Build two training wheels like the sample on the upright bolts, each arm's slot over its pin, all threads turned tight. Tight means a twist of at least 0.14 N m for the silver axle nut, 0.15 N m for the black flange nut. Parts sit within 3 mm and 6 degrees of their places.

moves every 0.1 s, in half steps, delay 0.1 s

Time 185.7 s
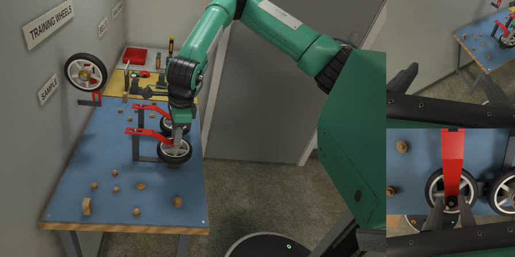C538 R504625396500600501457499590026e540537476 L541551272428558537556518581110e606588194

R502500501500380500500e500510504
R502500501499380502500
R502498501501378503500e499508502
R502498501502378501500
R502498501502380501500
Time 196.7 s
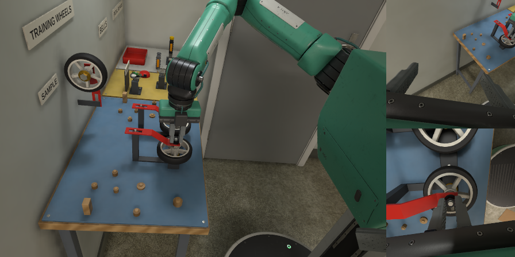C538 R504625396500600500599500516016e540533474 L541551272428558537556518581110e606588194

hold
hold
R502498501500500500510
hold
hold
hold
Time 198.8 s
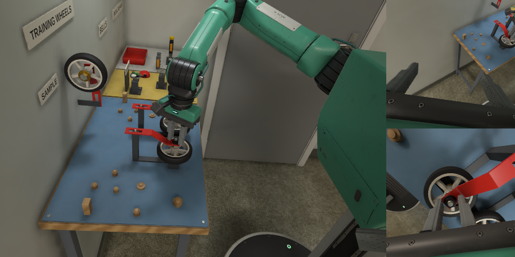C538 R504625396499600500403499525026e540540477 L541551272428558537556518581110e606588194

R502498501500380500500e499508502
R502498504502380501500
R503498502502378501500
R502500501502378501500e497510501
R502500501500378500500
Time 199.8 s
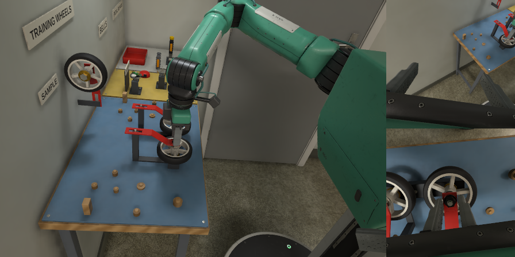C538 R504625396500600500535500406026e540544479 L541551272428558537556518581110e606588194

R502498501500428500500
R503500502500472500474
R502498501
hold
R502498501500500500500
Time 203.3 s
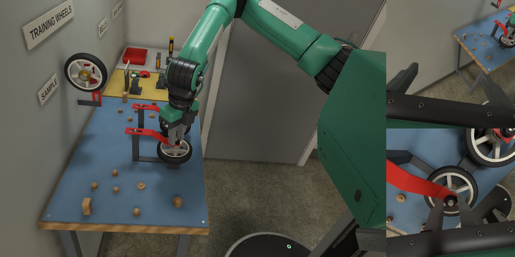C538 R504625396500600500567500574027e540535475 L541551272428558537556518581110e606588194

hold
hold
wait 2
R502480501
R504458500499500502500
R511430502499496509500
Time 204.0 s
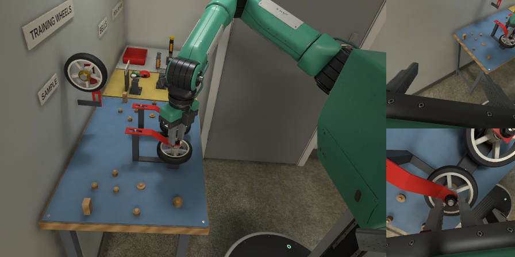C538 R504623396500600500567500574025e541533476 L541551272428558537556518581110e606588194

R521414501497492519525e540458523
R529408502496484533500e556454535
R535414501495480542500
R531432500497484538500
R521454501499490528500
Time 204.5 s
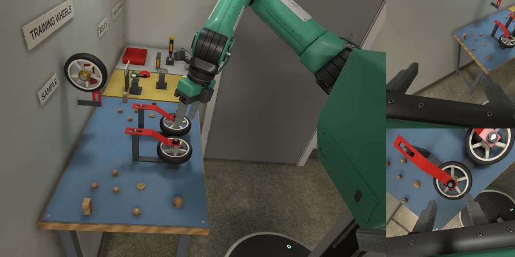C538 R510602396475597495556518581050e554524484 L541551272428558537556518581110e606588194

R511476502500494514500
R504492500
hold
hold
hold
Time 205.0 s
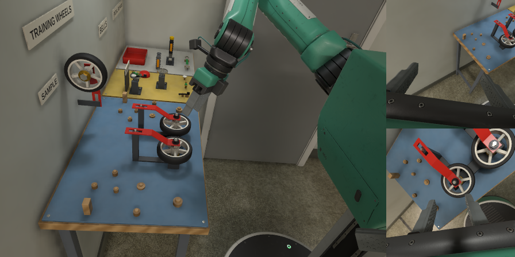C538 R512598396466594494551523583050e557523486 L541551272428558537556518581110e606588194

hold
hold
hold
hold
hold
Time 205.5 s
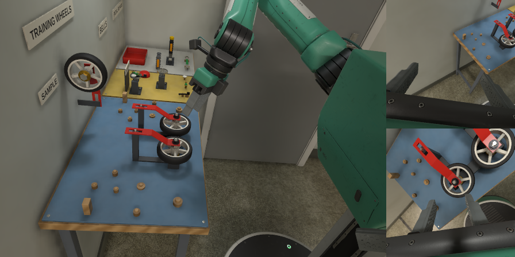C538 R512598396466594494551523583050e556523486 L541551272428558537556518581110e606588194

hold
hold
hold
hold
hold
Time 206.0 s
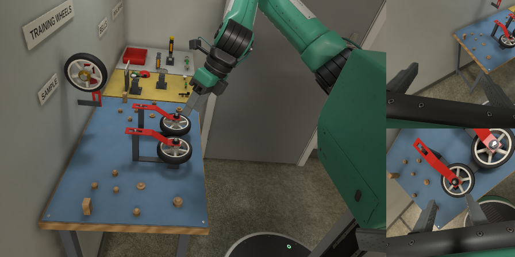C538 R512598396466594494551523583050e556523486 L541551272428558537556518581110e606588194

done
